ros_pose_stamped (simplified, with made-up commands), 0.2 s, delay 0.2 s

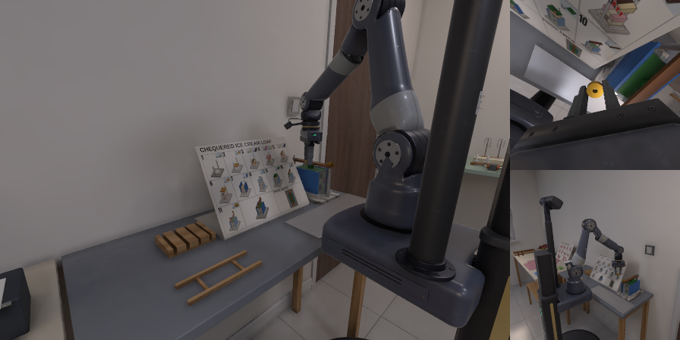R 439 -90 183, -1 0 -100, 85 -53 -1, 29. Base. Camera -186 622 385, 78 -57 -25, -59 -81 0
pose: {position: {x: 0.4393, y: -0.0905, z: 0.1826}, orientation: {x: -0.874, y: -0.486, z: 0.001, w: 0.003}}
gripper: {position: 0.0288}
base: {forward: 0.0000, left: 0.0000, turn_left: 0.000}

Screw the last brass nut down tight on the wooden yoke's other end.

pose: {position: {x: 0.5308, y: -0.1459, z: 0.1960}, orientation: {x: -0.739, y: -0.674, z: 0.001, w: 0.003}}
gripper: {position: 0.0229}
base: {forward: 0.0001, left: 0.0000, turn_left: 0.000}
